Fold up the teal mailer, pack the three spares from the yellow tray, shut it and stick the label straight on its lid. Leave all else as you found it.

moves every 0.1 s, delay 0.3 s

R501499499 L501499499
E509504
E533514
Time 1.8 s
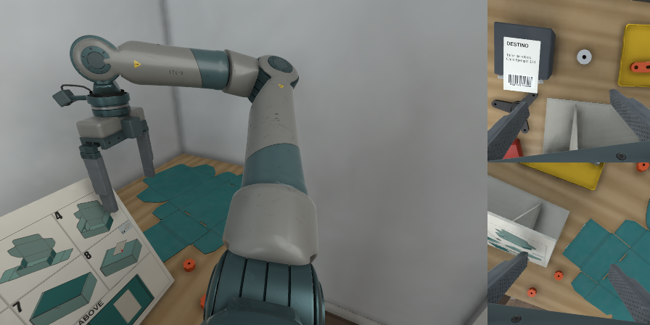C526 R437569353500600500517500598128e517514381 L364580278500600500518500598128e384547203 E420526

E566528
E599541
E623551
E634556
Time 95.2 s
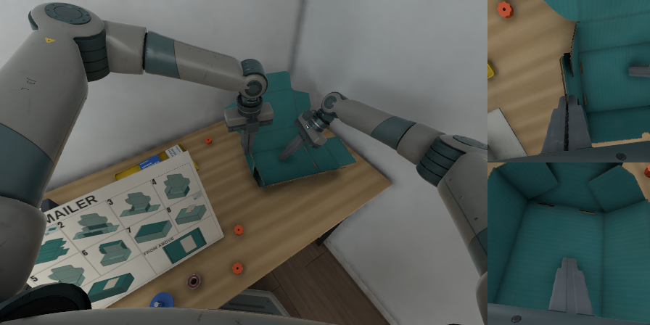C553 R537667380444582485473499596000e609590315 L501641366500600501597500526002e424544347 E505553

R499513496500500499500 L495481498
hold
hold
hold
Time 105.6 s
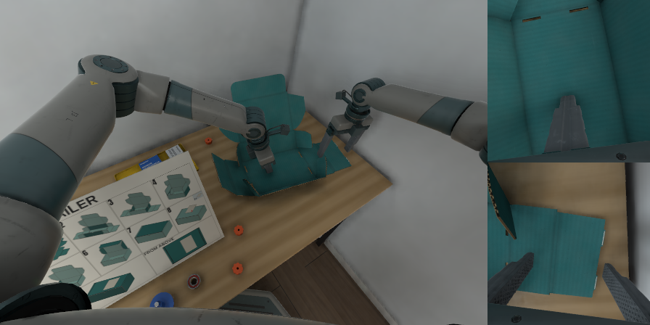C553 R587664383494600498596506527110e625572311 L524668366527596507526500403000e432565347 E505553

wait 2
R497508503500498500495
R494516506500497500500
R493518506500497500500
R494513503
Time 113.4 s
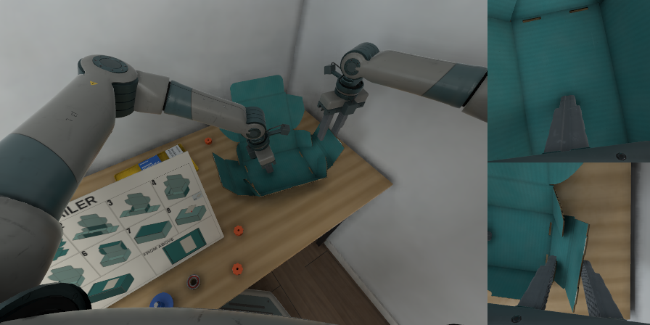C553 R573634381499600500595501530056e624556313 L525668366527596508526500403000e432565346 E505553

R487500501495451508514e486504510
R487502500496450509500e486507509
R487505500496450510514
R488510501497451512500
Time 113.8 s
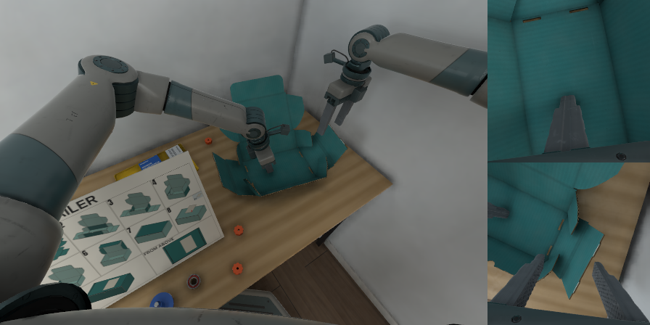C553 R571629381494600496578507562090e624554314 L525668366527596508526500403000e432565346 E505553

R486516501497451515513
R488520502497452516500
R488521502497455516500
R492516501499468512500
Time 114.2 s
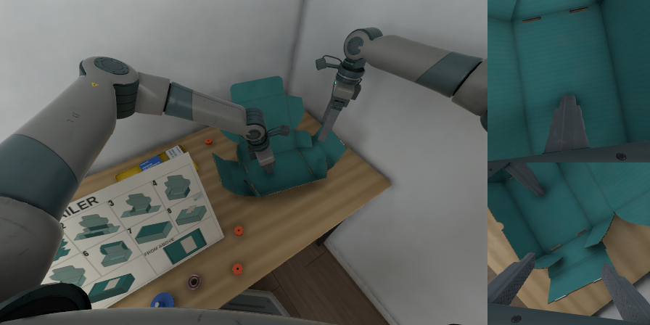C553 R567632382487598486529517594117e619558317 L525669366527596508526500403000e432566346 E505553

R495508501500483506500
R499502500
hold
R500499500500500500500
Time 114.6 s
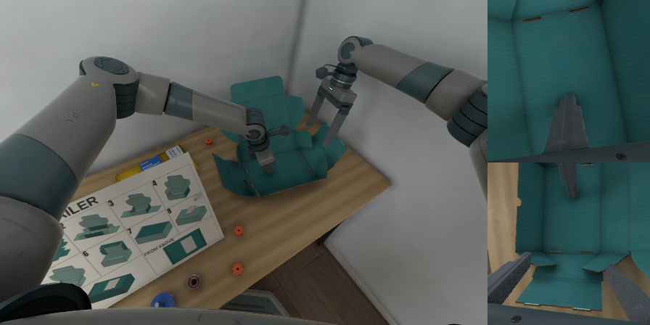C553 R563638382480595475480521596118e611565321 L525669366528596508526500403000e432566346 E505553

R500500500
hold
hold
hold
R500514504500499500500
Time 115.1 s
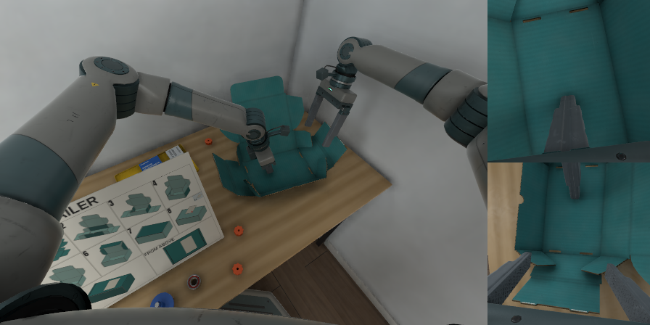C553 R563638382480595474477521595118e610566322 L525669366527596508526500403000e432566346 E505553

R500527507500497500500e483511507
R500530507
R500521502
R501509491501496500500
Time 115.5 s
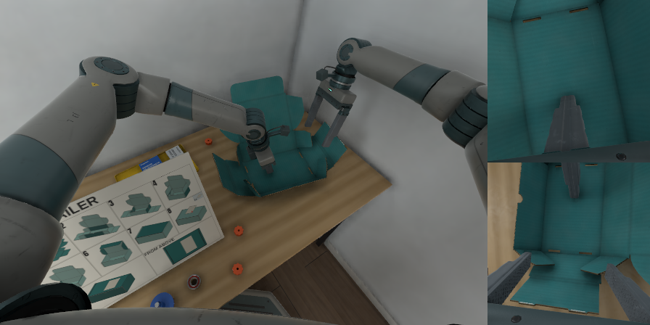C553 R563640383480594474477521595118e610566322 L525669366527596508526500403000e432566346 E505553

R501504479500491500500
R502505470499488500500
R502508469499486500500
R501512473500487500500
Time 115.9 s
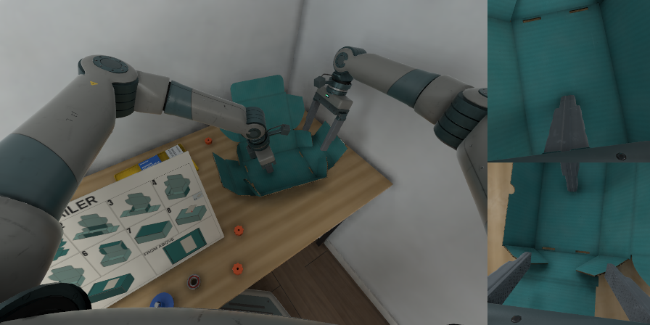C553 R564645383481595475472519594118e609568322 L525668366528596508526500403000e432565346 E505553

R499514479502489501496
R499516487505492503500
R498515493508496505500
R499513496506498504500
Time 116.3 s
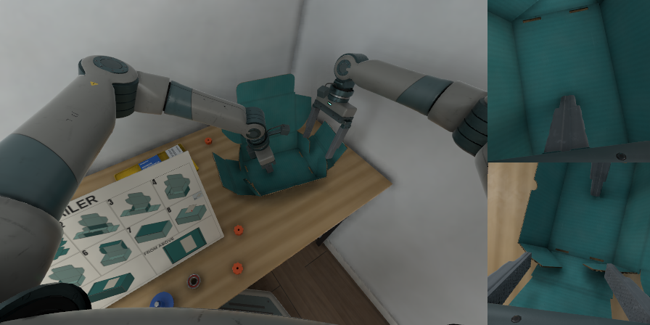C553 R564647375484596476459516590112e616569318 L525668367527596508526501403000e432565347 E505553

R499510498502500502500
R496507501498503500500
R493506504497507499484 L498505498
R491507506498512499500e491501507 L496485494
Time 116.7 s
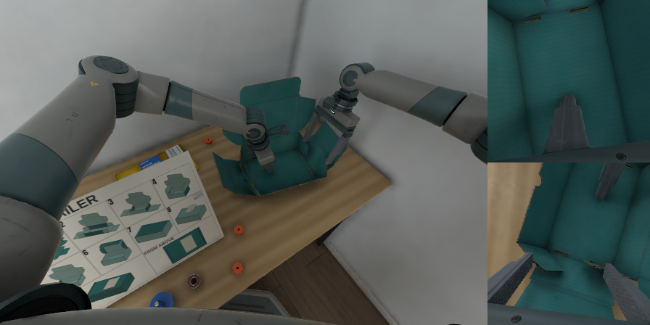C553 R564649373480597484455505589113e622571314 L525668367527596508526501403000e432565347 E505553

R491509506499514499470 L493461491
R493508503500511499500 L491438488e481457502
L489427487e480449501
R498506498499503499500 L483432485499495501500
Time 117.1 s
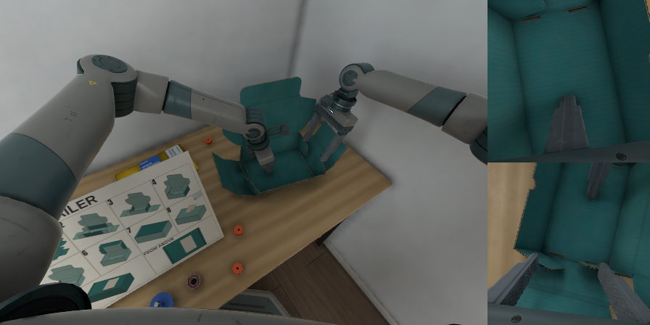C553 R561649375477596487465505593081e622570312 L524664364527596508526500403000e430562346 E505553

L478440485497489502500
L471455485494475505500
L465469484490462507500e489472496
L460480483489453509500e491476496
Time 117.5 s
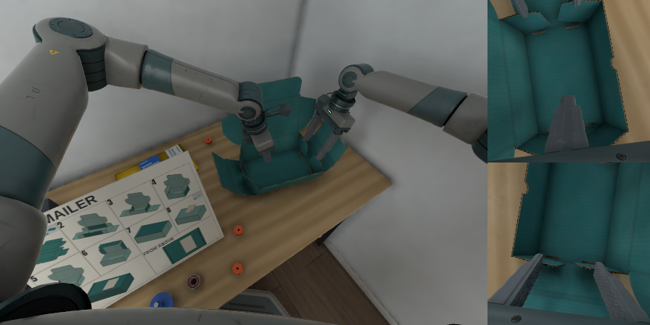C553 R561649376476596489470504595081e622570313 L519641360527596509531500405000e422546346 E505553

L457485482488449510500e491479496
L455488481488448510500e488482495
L457489481488451510500
L469492486492465507500
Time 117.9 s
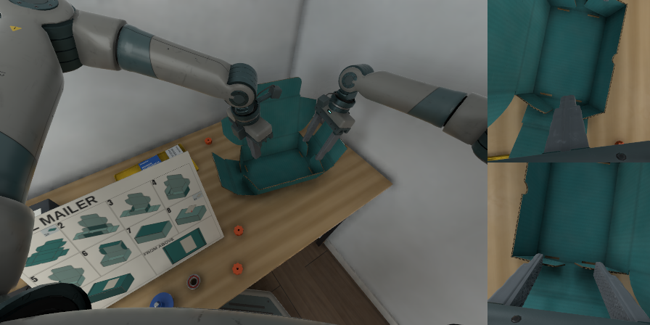C553 R561649375476596489470504595081e622570313 L509633356516598508566496425000e419539345 E505553

L484495493495481504500
hold
L498500499
hold
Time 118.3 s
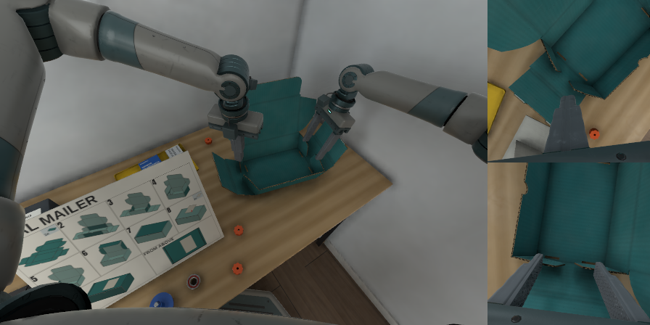C553 R561649376476597489470504595081e623570313 L496629350504600502595497469000e414533343 E505553

hold
hold
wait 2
L500500499
hold
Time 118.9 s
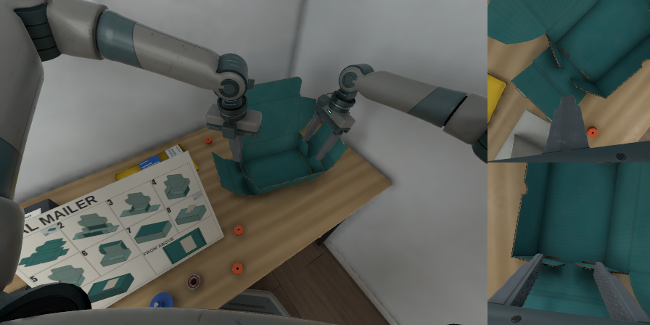C553 R561649376476596489470504595081e623570313 L495630350503600501595497470000e414533343 E505553

hold
L484506499500487502500
L468512498499474505500
L455517497499464506500
L453520496499462506500e474506493
L454528494499466503500
L459538493500473500500
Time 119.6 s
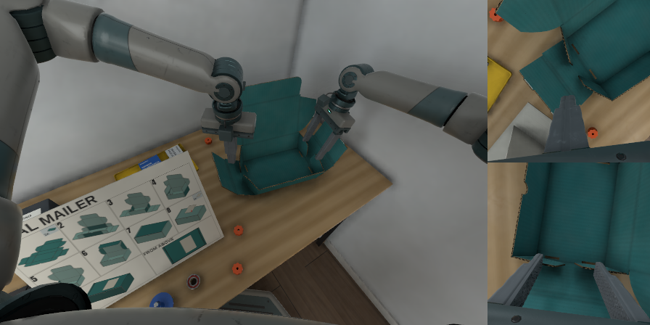C553 R561649376476596489470504595082e622570313 L487633350499600500600501493000e410534342 E505553

L471550494501483499500
L485555497501492499500e492535500
L498544500
L506526502500499499500
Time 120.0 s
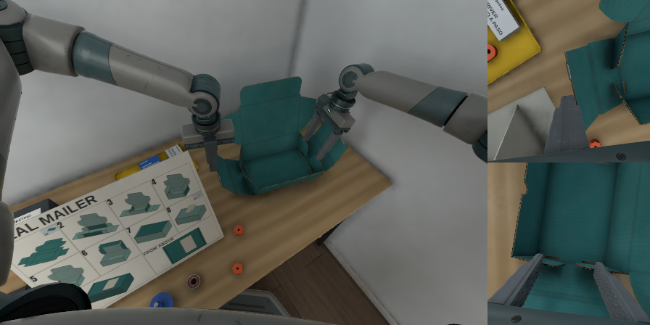C553 R561649376476596489470504595081e623570313 L474642348497600499597503525000e402537340 E505553

L518506505502500495500
L529492508503500491500
L538485512504500487500
R500507498 L542483513504500487500
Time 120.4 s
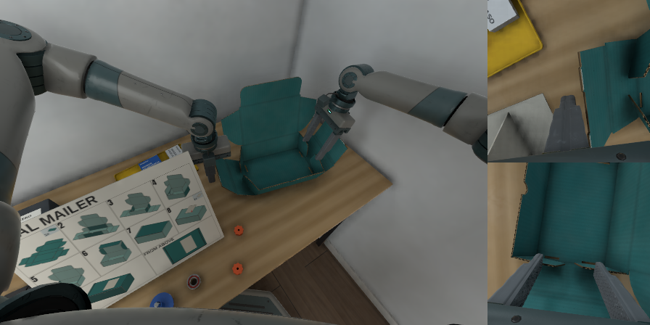C553 R561649375476596489470504595081e623571312 L473656348498600499596502530000e401547340 E505553

R500509498498500499500 L540485513504500490500e512501505
R500511499497500499484e493503503 L536486511e521496508
R500514499e489508507 L531485510499500504500
R499514500497500499481 L528484509496500513500
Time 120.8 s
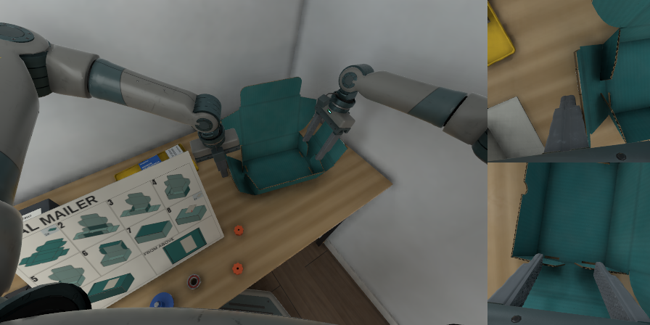C553 R561649376476597489470504595081e623571313 L486652352511599503595488529000e402549341 E505553

R499514501500500499500 L528485509496500513500
R499510501503500500500 L527490507497500509500
R499510501504501500500 L518495504
hold
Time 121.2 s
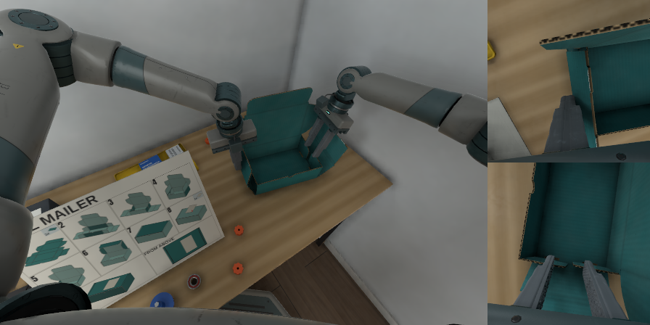C553 R561651376477596487470506595046e621571313 L497647355506600502595494529000e413545344 E505553

L502500501
R499510499500500500503 L500500501500500500500
R499510499500500500503
R499510499499500500503
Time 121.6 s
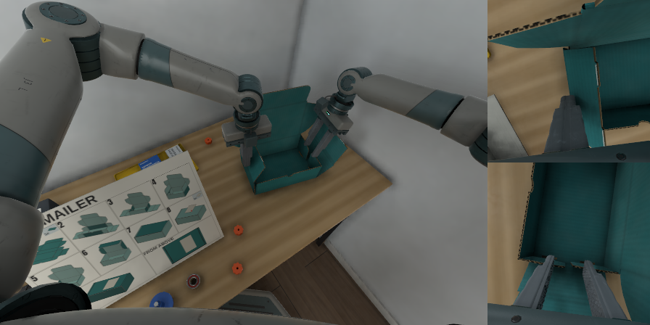C553 R560651377476597491470502595046e622572313 L502645357500600500596500529000e425544347 E505553

R499510499499500499497
hold
hold
hold
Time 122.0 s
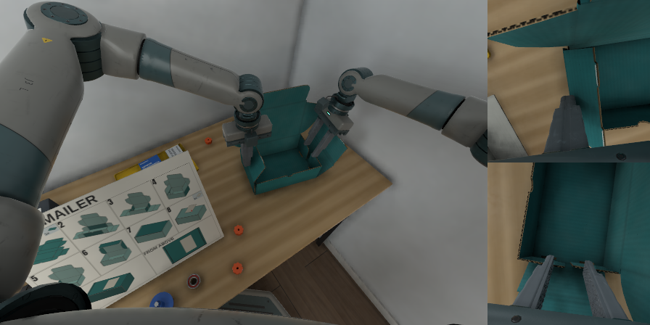C553 R560651377475596491470501595047e622572313 L502645357500600500596500529000e425544347 E505553

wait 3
L499500501
hold
hold
L504502503
L508504505
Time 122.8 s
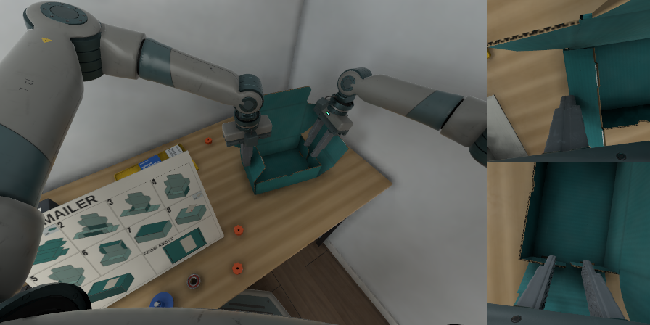C553 R560652377476597491470502595042e622572313 L502645357500600500596500529000e425544347 E505553

L509506505
L508508503
L506509502
L505510502
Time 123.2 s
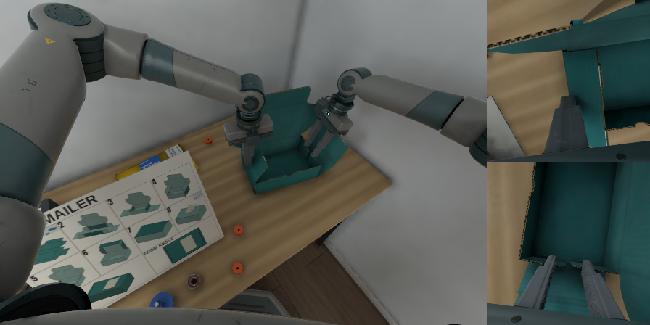C553 R560652377476597491470502595042e622572313 L504645358500600500596500529000e426544347 E505553

L503514501
L501517501
L501518501e506510501
L501521501
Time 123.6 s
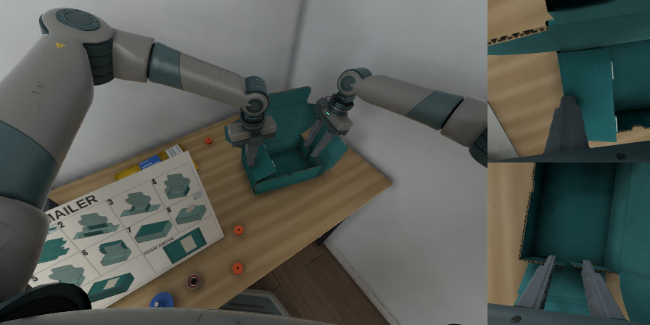C553 R560652377476597491470502595042e622572313 L506648359500600500596500530000e429547348 E505553

hold
L498516500
L498504500
L498495500
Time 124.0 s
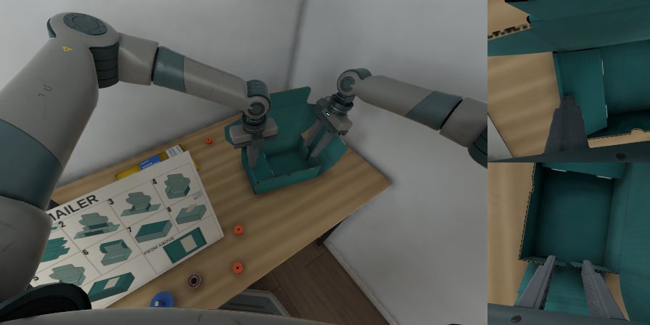C553 R560652377476597491470501595043e622572314 L507651360500600500596500530000e430548348 E505553

L495492499499500503500
L491494498499500503540
L492502498502500495540
L495510499505501485540
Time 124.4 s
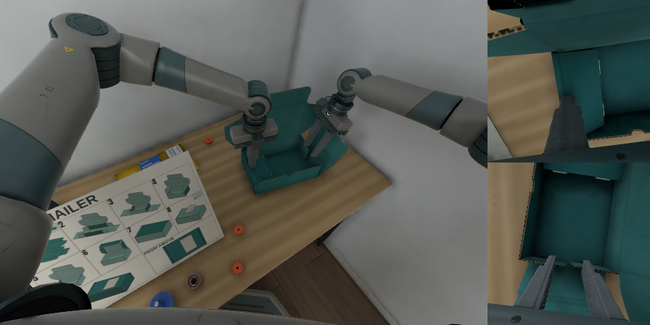C553 R560652377475596491470502595042e622572313 L507650359499600500595501530000e431547348 E505553

L502511500505501484536
L507509502503500489500e486509498
Re496506501 L512505502501500496484e503505501
L511505503500500500473e512504502
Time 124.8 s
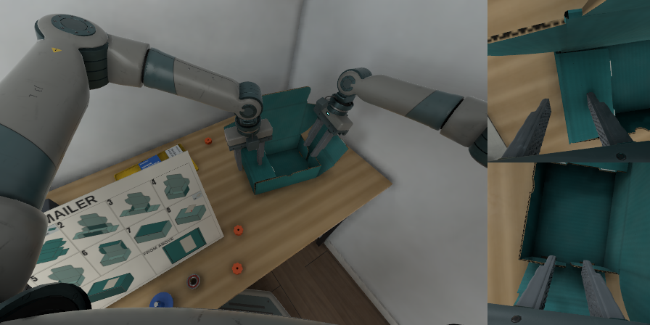C553 R560652377475596491470502595042e622572313 L505651359507600502595493529072e425548347 E505553

L507506502498500506500
L503509501497500510500
L501515500497500511500
L499521500498500509496
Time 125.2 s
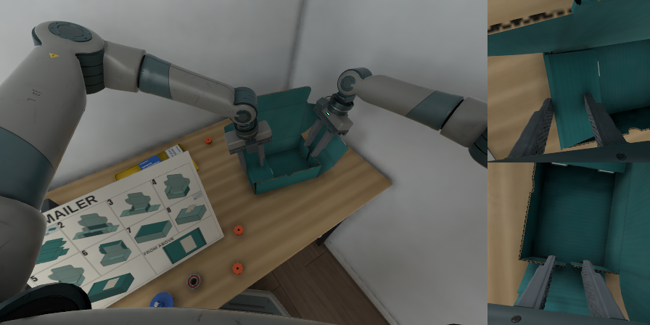C553 R560652377475597491470502595042e622572313 L509653360511599503595488529049e424551347 E505553

L495525499
L493525498499500502488
L491518498
L492511497500500500488
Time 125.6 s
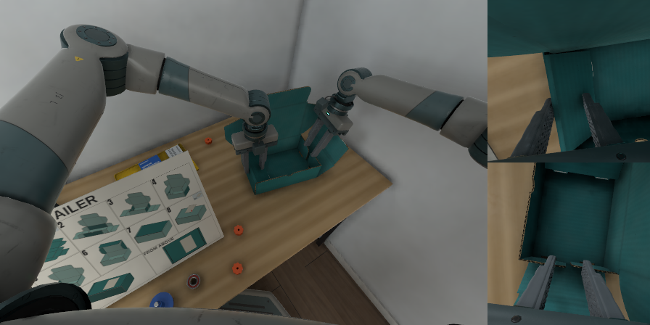C553 R560652377475596491470502595042e622572313 L509658360501600501596499529045e432552348 E505553

L493505498
L494503498500500501490
L494503498499500502490
L494503498499500503490
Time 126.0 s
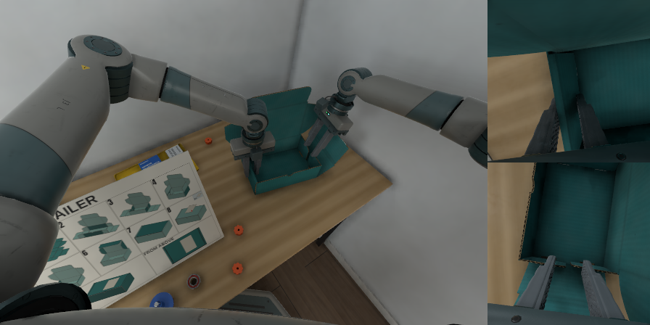C553 R560652377476597491470502595042e622572313 L507663359501600500596499529024e431557348 E505553

R500508498 L494502498500500500490e499498500
L494501498501500497490
L495501498501500496490
L496500498501500496491
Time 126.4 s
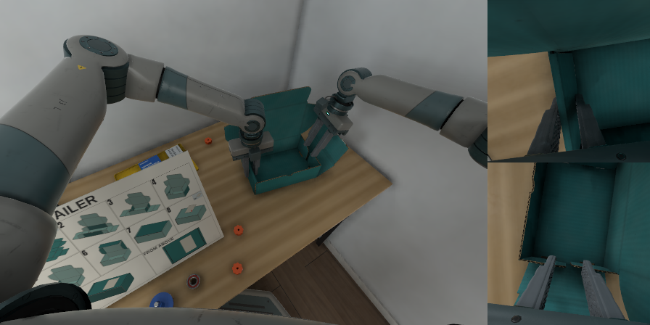C553 R560652377475596491470502595042e622572313 L506663359503600501596497529020e430556347 E505553

L497500499501500498492
L498500499500500500493
L498501499498500505493
L498501499497500508494
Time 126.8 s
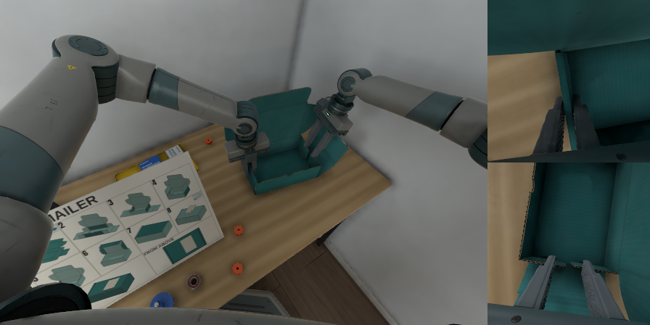C553 R560652377476597491470502595042e622573312 L506663359508600503595491529013e426556347 E505553

L498501499497500508500
L498501499499500505495
L499501499500500501495
L499501499500500500495
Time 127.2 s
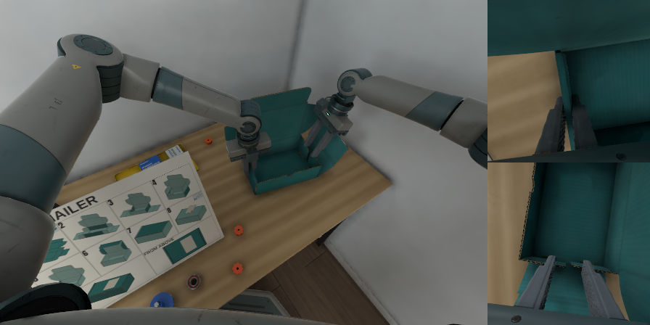C553 R560652377476597491470501595042e622573312 L505663359502600501596498529010e428556347 E505553

hold
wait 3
L498503499498500506500
L498504498497500511500
L497504498495500516500
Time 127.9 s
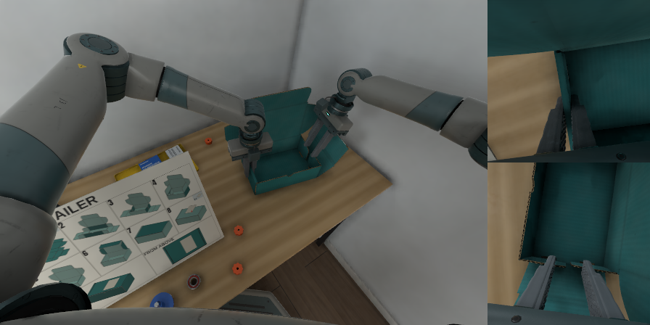C553 R560652377476597491470502595042e622573312 L505663359500600500596500530008e431556347 E505553

L496505497494500520500
L496505497494500519495
L496504498495500516493
L497504498497500512492
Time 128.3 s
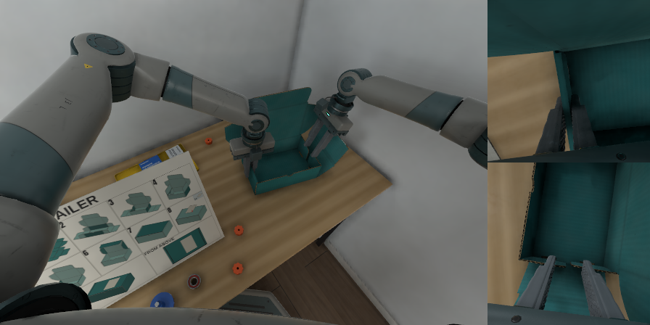C553 R561652377476597491470501595042e622573313 L505663359492600497595508529012e438556348 E505553

L498503498498500508517
L499500498499500504500
L500491500501500498500
L502477501503500492500e480481502
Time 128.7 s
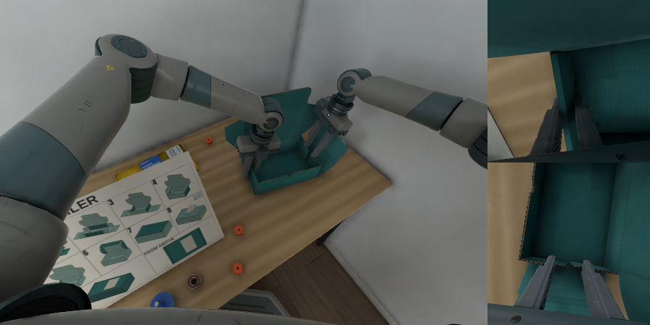C553 R560652377476597491470502595043e622573313 L504664358480598493593521529031e446557348 E505553

Re496504502 L503465502504500488500e469473501
L503456501504500487500e467469500
L503454501503500489500
L502469500502500493500
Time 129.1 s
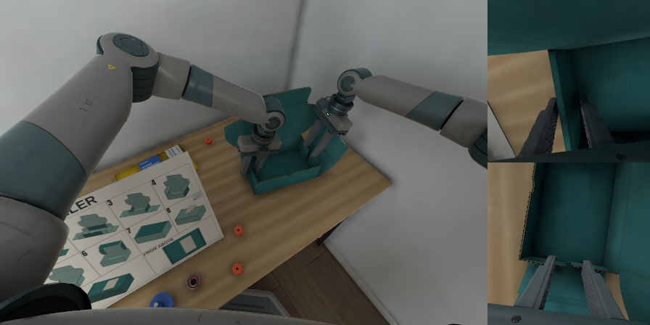C553 R560651377475596491470502595043e622572312 L504659358483598495594518529034e441551348 E505553

L502484500501500497466
L501497500
L501504500
L500510500
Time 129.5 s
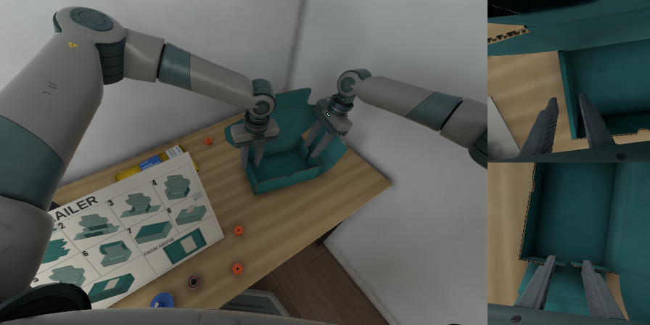C553 R560652377476597491470501595043e622573312 L506648359494600499595506530034e433545348 E505553

L500515500
L499517500
L499516500
hold
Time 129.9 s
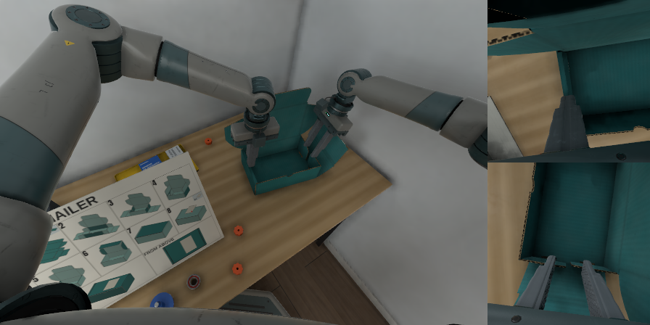C553 R560652377476597491470502595043e622572312 L506648358495600499595505529000e433546348 E505553

L498512499
hold
hold
R499507498
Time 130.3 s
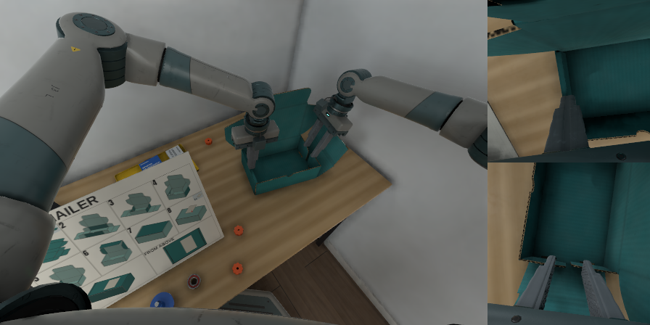C553 R560653377476597491470501595043e622573313 L506651359495600499595505529000e434548348 E505553

R499499498
R501487498499500499487
R510467497
R520450496500503499476
R523451496500518495500
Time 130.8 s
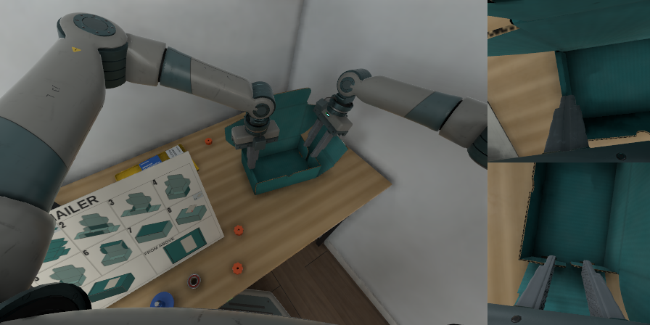C553 R560652377476597491470502595044e622572313 L506651359495600499595505529000e434548348 E505553

R519465498499534491490e515475493
R515479500498546487500e507478498
R514485502498551486490e501482502
R515488503498552485500e496485505
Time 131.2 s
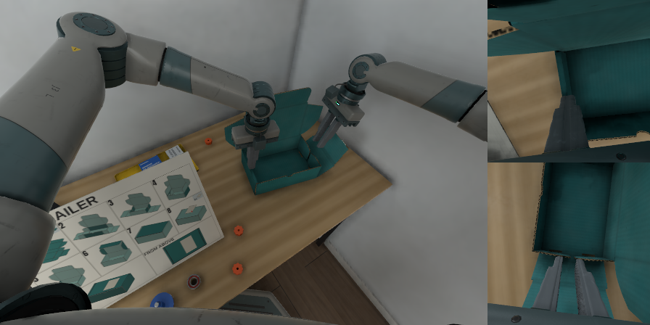C553 R566638375478597493481503598010e628564309 L506651359494600499595506529000e434548348 E505553

R518492505498552486500e494488506
R524498509497553490500e494493506
R531503514497554496500e499500501
R538510519497554501500e502507498
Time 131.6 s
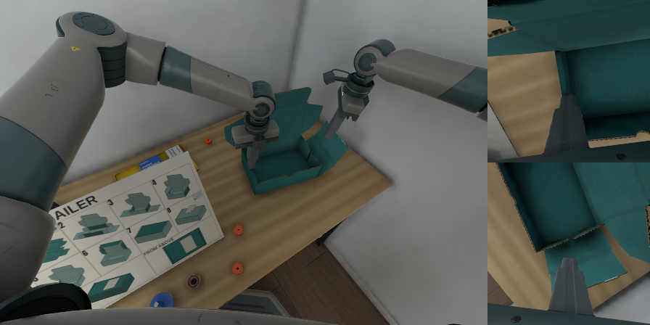C553 R572633376492600500539503592000e629558310 L506651359494600499595506529000e434548348 E505553

R540514521497551503500e502510497
R529512516498536503500
R515506509499519501500
hold
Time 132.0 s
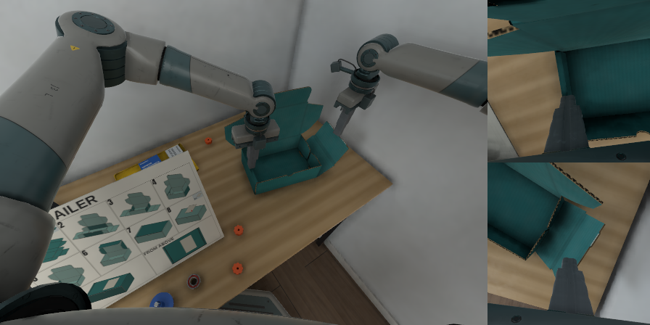C553 R581633380497600499582503558000e629557310 L506650359495600499595506529000e434547348 E505553

hold
hold
R498514500
R497528500501500499500
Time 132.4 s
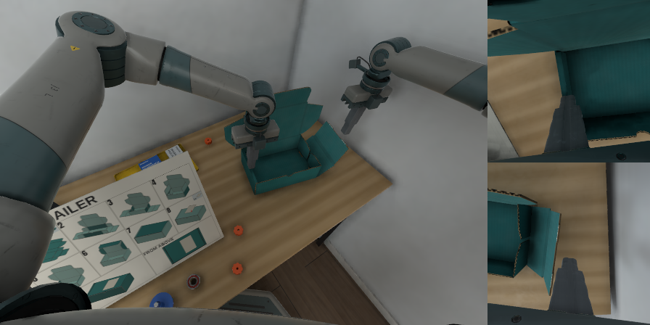C553 R588636384494600498595506529000e629560309 L506651359494600499595506529000e433548348 E505553

R496541500
R496543500
R495534499
R491521497500500500500
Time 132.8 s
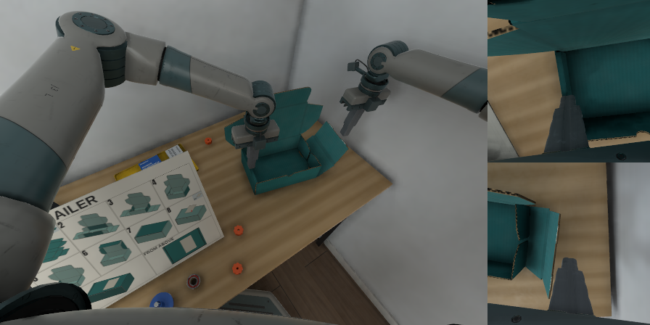C553 R588640384495600498595506529000e629562309 L506651359494600499595506529000e434548348 E505553

R479505493499500504500e495504504
R468495490497500508500
R462490488496500511500
R462488488497500510500
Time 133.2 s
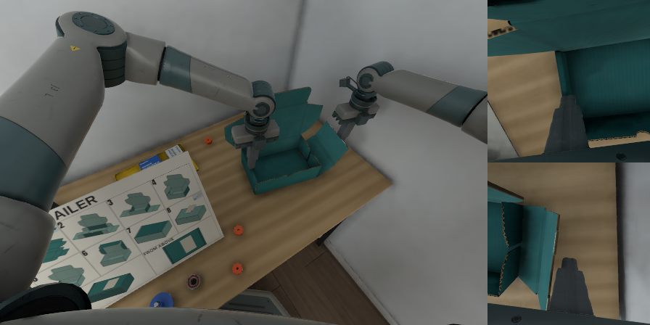C553 R586653384495600499596505529000e626568310 L506651359494600499595506529000e433548348 E505553

R466486489500500501500
R470484491503500491500
R472486492504500486500
R474490493504500487500
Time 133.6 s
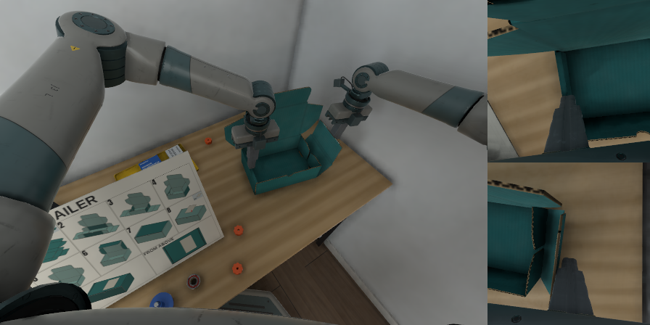C553 R576650380485599496595515529000e626569310 L506651359494600499595506529000e434548348 E505553

R478497493502500492500
R483501495501500496500e488497509
R487504496
R489507497
